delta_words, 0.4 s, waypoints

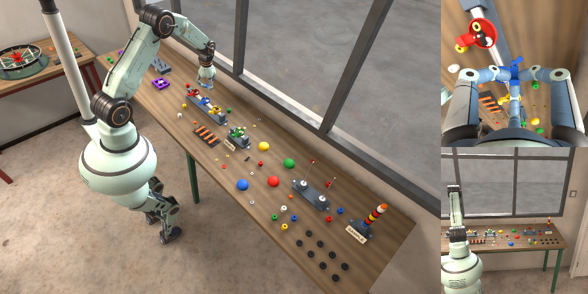R -68 902 1203, 1 100 1, 100 0 -10, 15, tips 0 -16 132, 14 7 132, -13 7 132. Base. Camera 1021, 0 76 64, 100 0 0

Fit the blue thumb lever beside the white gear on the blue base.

R left 23 down 2 near 39 cw 45 close 15t500503498i494496496m506497496 B500500500
